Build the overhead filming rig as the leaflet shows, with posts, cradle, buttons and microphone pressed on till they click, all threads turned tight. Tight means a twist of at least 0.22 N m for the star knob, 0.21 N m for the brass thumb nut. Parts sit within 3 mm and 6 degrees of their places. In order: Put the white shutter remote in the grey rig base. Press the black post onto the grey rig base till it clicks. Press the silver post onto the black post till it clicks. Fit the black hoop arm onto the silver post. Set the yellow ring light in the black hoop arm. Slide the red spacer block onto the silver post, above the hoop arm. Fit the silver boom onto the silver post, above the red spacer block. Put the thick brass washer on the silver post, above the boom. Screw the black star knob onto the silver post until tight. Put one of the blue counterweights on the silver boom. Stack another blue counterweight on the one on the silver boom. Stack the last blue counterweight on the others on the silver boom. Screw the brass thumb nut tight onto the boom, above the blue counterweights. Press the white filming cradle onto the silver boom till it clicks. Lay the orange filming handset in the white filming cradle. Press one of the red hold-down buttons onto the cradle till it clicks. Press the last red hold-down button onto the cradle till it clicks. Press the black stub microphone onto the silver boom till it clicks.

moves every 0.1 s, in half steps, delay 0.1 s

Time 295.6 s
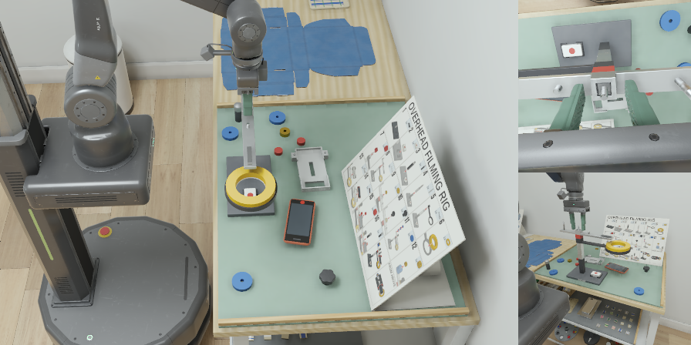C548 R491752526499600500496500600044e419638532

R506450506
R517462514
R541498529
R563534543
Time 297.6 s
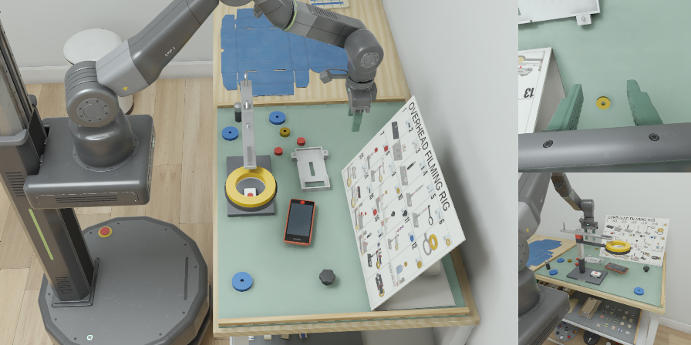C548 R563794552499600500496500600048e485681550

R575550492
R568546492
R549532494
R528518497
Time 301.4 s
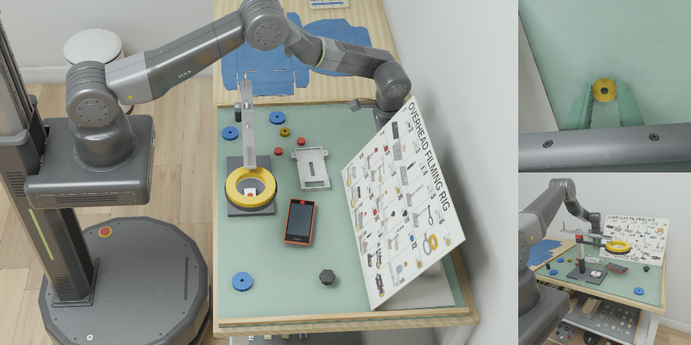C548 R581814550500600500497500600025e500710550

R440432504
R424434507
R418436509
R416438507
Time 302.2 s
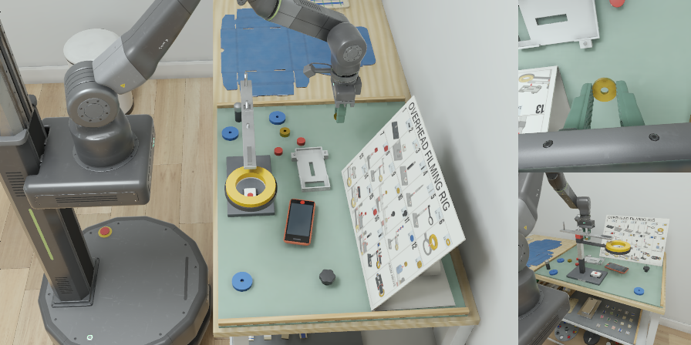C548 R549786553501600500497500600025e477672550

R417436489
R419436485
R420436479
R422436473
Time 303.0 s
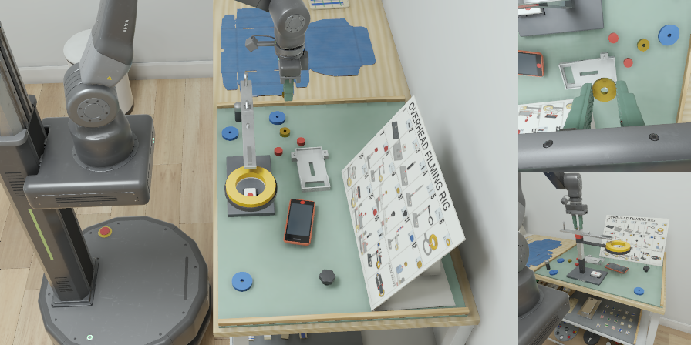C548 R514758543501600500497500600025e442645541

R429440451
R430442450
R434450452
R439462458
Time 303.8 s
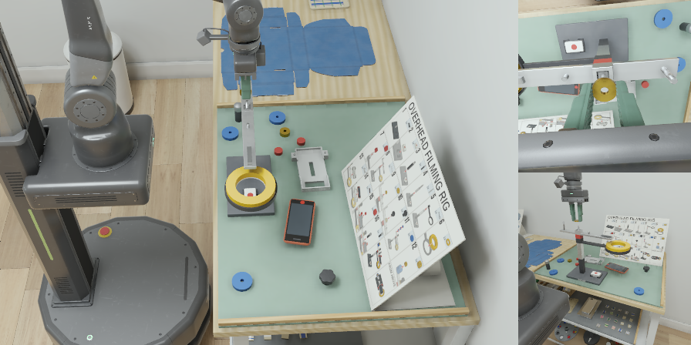C548 R490743526501600500497500600025e411637531

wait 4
R500500500
hold
hold
R502510501
R502518501
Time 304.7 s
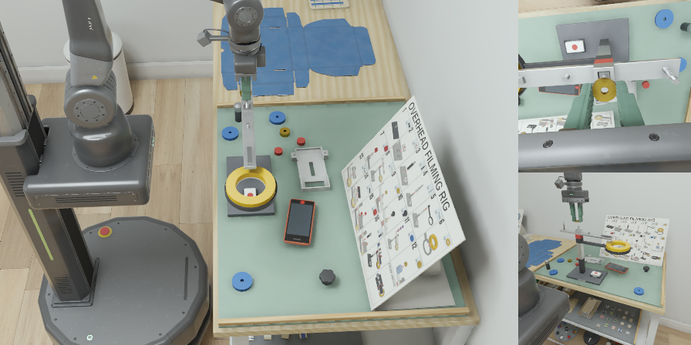C548 R491743526500600500497500600025e411637531

R502522501
R500522500
R500518500
R500512500
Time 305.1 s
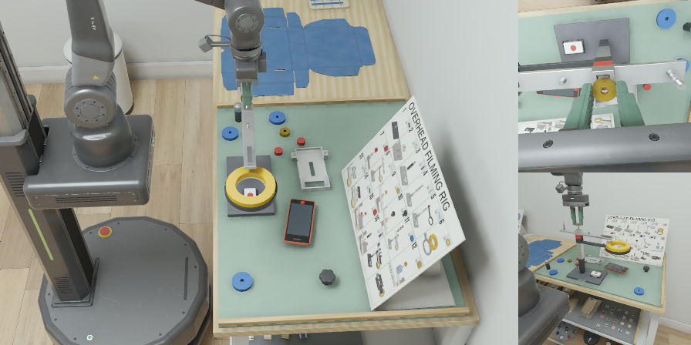C548 R491748526500600500497500600025e415637531

hold
hold
hold
R500508500
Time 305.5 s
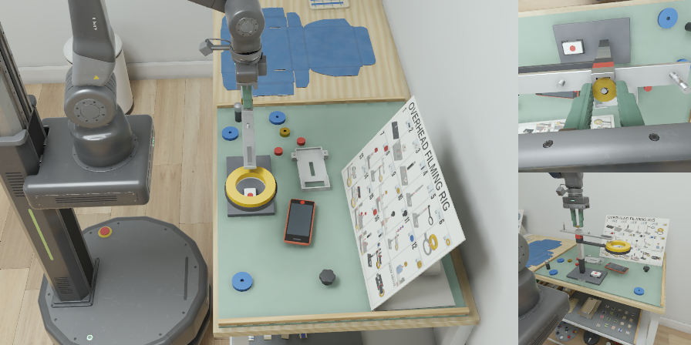C548 R491749526500600500497500600025e416637532

R500516500
R499516502
R499512502
R500506500
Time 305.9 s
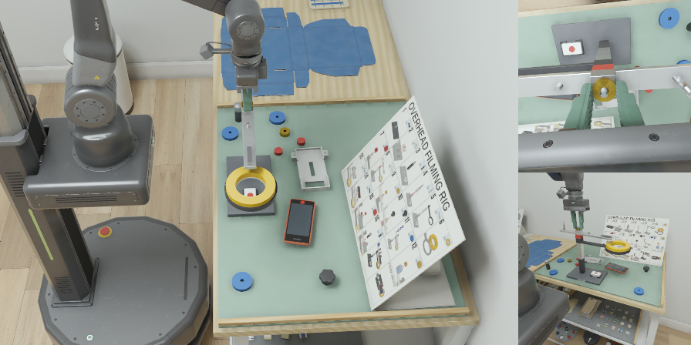C548 R491752526500600500497500600025e417638532

hold
hold
R499500502500500500519
hold
hold
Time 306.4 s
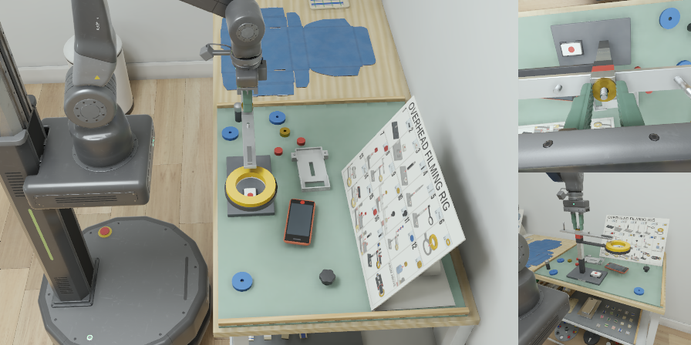C548 R491753526500600500497500600025e418638532

hold
R498500499
hold
R498498499
R500488500
R500474500500500500513
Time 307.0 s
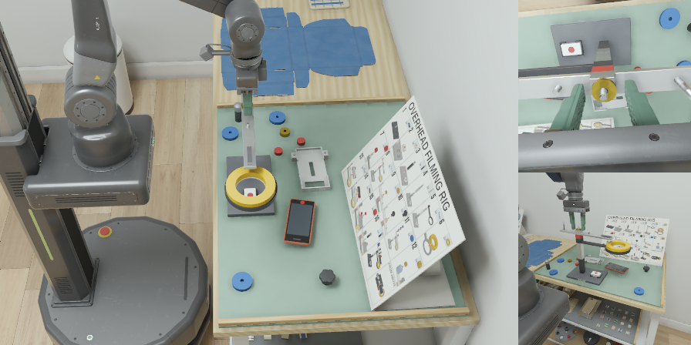C548 R491753526500600500497500600044e418638532

R500456500
R501446496
R513462473500498500500
R528488446500494500500
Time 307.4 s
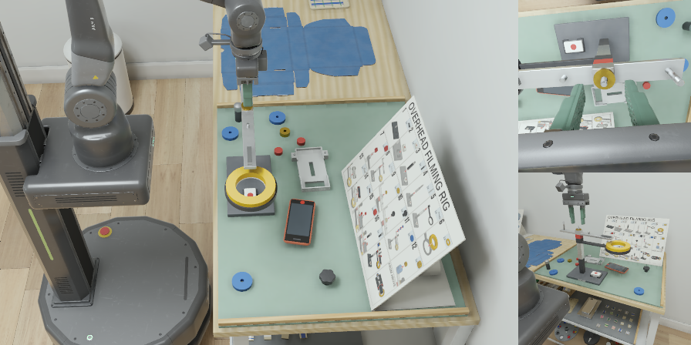C548 R492744526500600500497500600047e413637531

R539520430500488500500
R542542425500484500500
R541556426498482499500
R540558428498480499500
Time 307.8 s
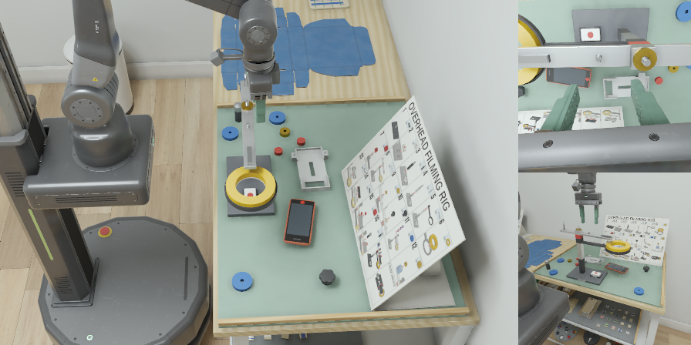C548 R499747512500600501489499599057e423639529

R540558428498480499500
R541558426498480499500
R540560428500480500500
R539558430500480500500
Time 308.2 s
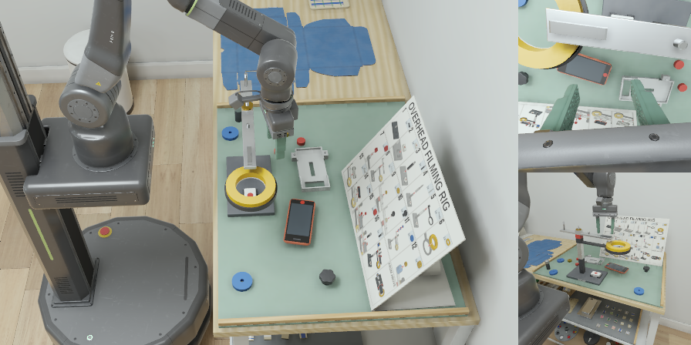C548 R508760496500600500474500597057e440644523

R539558430498480499500
R537558429498480499500
R538556427498480499500
R540556428498480499500
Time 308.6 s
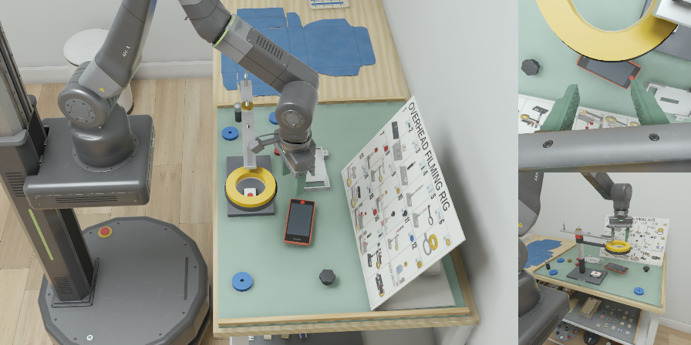C548 R517773480500600501459499591057e457654514

R539556430498480499500
R539556430498482499500
R537556429498484499500
R538556431500484500500
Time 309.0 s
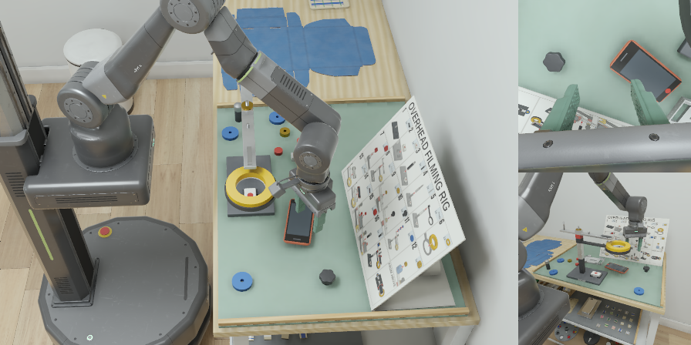C548 R527786464500600500446500584057e469666503

R534552436501488498500
R530546443499494497500
R522532459498498499500
R513518477
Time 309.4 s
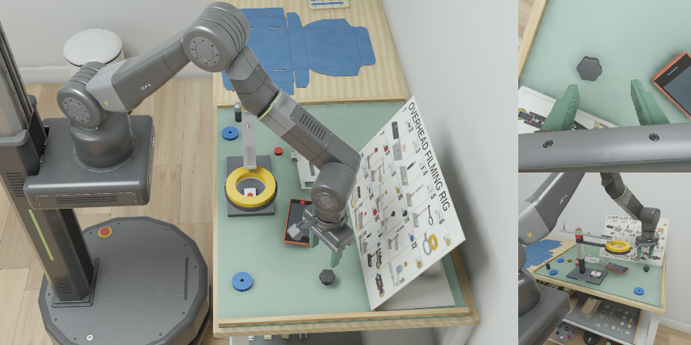C548 R534798449500600501439500579057e479680493

R505506492
hold
hold
hold
hold
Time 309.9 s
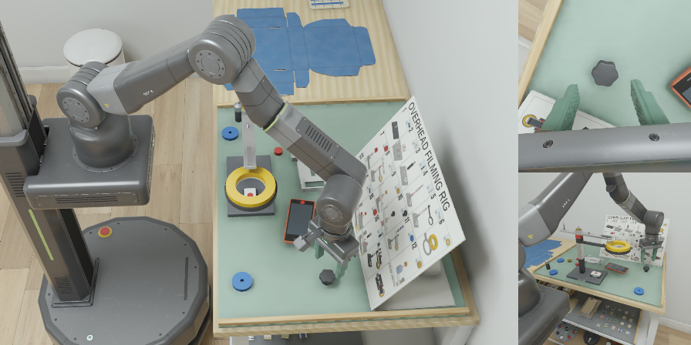C548 R536801446500600500439500579057e481683491

hold
R498496503
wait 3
R499506502
R497516501
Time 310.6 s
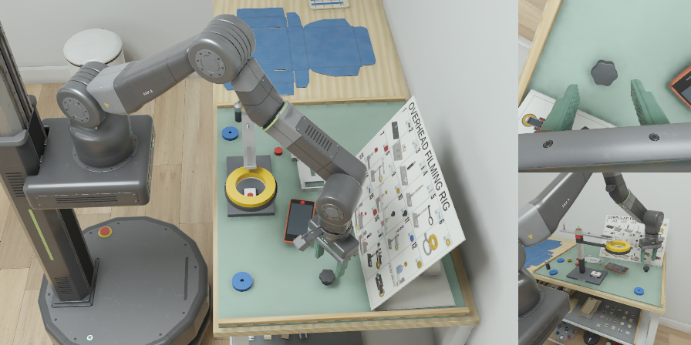C548 R536801446500600500439500579057e480683491

R497532501500498500500
R499544502
R499542502
R499534502
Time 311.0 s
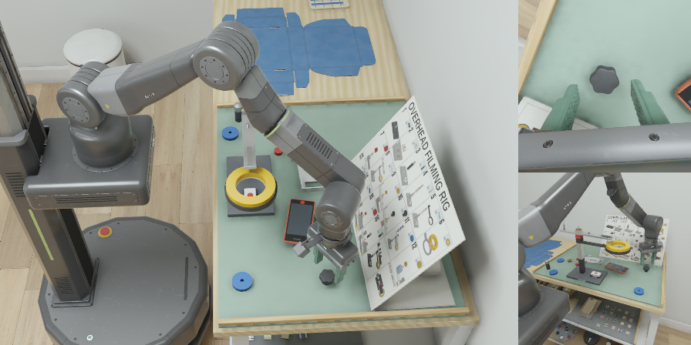C548 R536808446500600500438500578057e483687490

R497526501
R496520502
R498510503
R499502502
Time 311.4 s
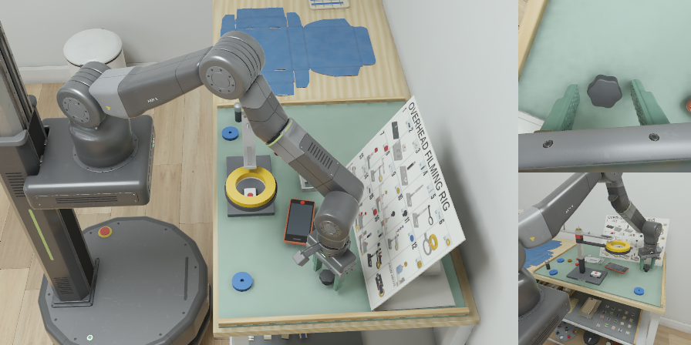C548 R536814446500600500438500578057e485691489

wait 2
R499498502500500500460
R499498502500500500460
R499498502500500500460
hold
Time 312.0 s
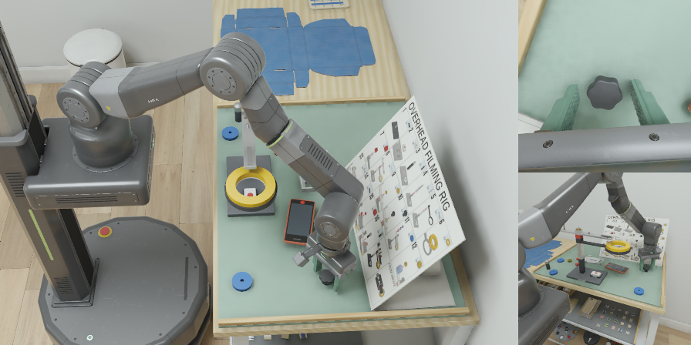C548 R536815446500600500438500578057e485692489

R499498502498500499462
hold
R498498503500500500500
hold
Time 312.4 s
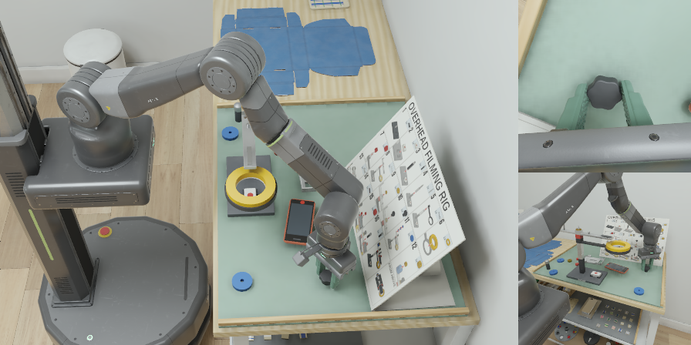C548 R536815446500600500438500578036e485691489

R497498501
hold
hold
R499498502
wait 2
R499486502
R498470503
R491446513500496500500
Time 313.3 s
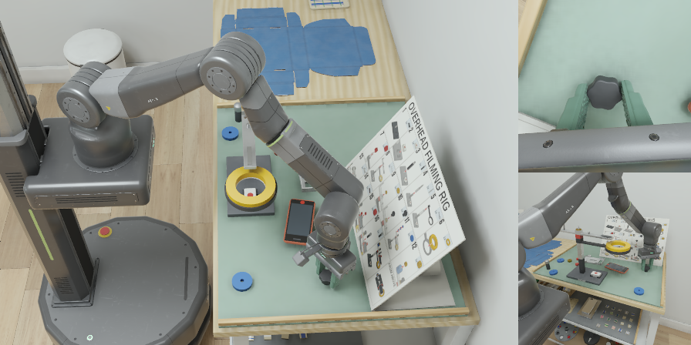C548 R536814446500600500438500578036e485691489

R485426523500490500500
R479414536500478500500
R472412546500468500500
R469412551500456500500
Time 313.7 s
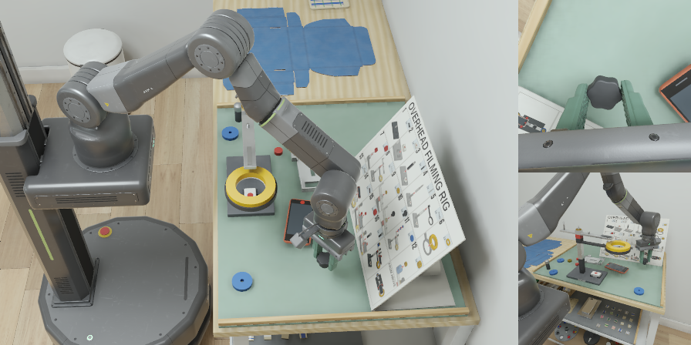C548 R534799450501600500431500572036e479679494

R469412554500446500500
R469414554500444500500
R469414551500442500500
R468414553501442503500
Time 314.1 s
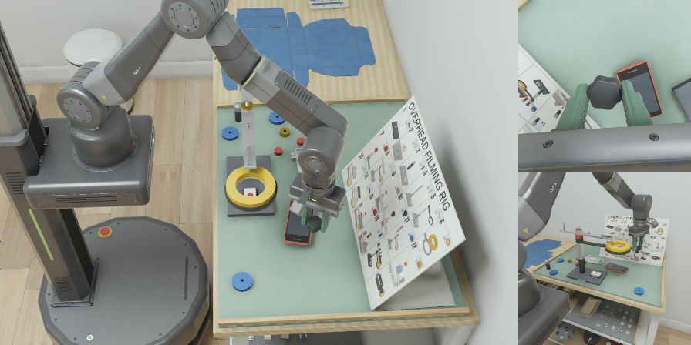C548 R527780462501600500409501542036e467664503

R467416555501442503500
R466420559500442500500
R464424562500442500500
R460430569500442500500
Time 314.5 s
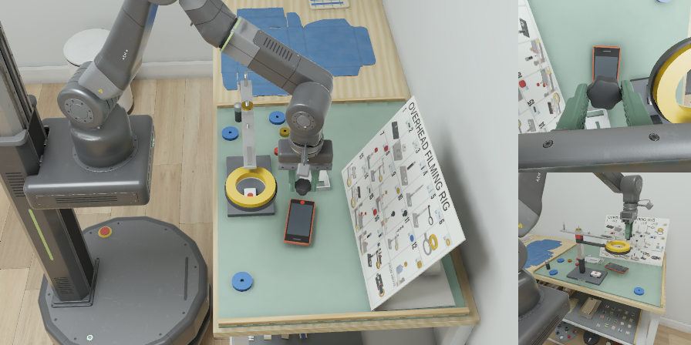C548 R520762474501600500400501498036e453652512

R457436572500442500500
R455444576502442501500
R453452579502440501500
R450460584500440500500
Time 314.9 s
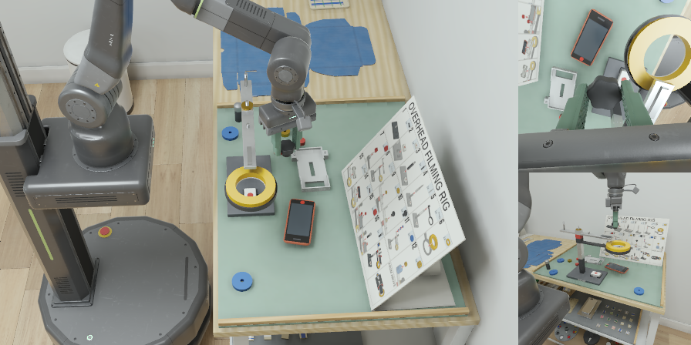C548 R511748490501600500411500454036e437643522

R450466587500444500500
R449476589502450501500
R449484589502456501500
R451490583500468500500
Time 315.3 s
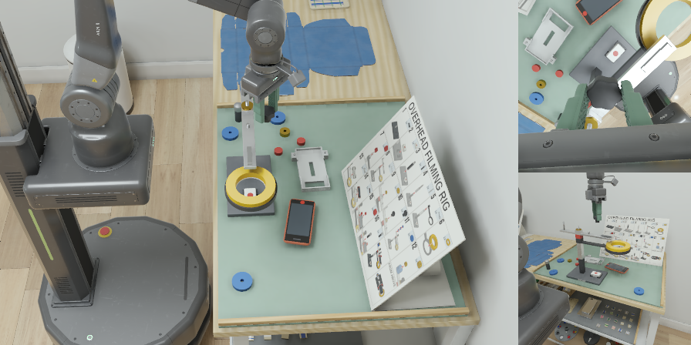C548 R501741509501600500438500421036e421638528

R457494572500482500500
R471498552502492501500
R481500533
R492500516
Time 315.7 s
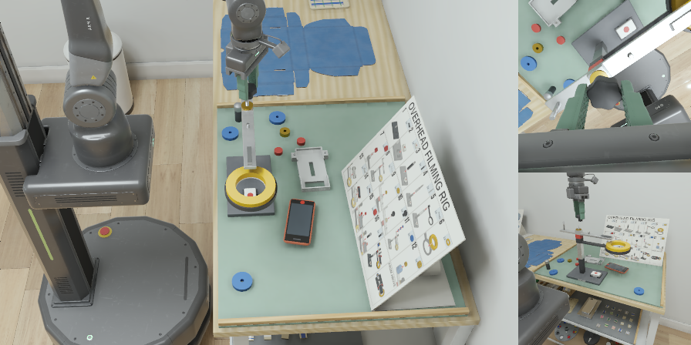C548 R492739524501600500453500412036e410637531

hold
hold
hold
hold
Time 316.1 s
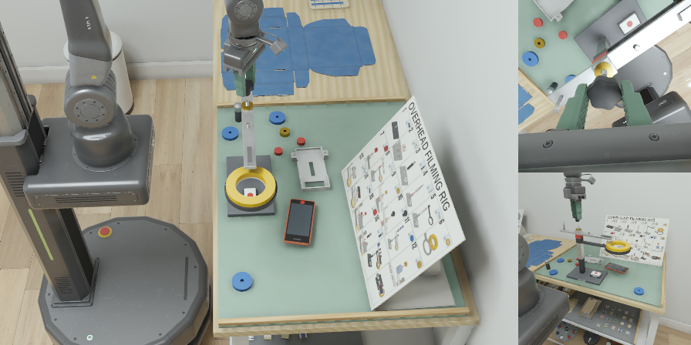C548 R491739526500600500453500412036e409637531

hold
R499500497
hold
hold
R500500500
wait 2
R499508502
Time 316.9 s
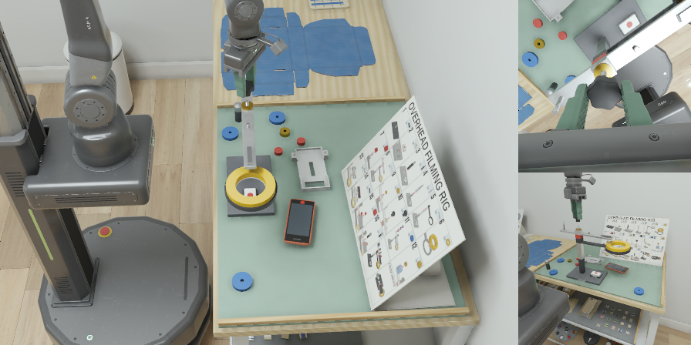C548 R491740526500600500453500412036e410637531

R501518503
R501524503
R500524500
R498520499
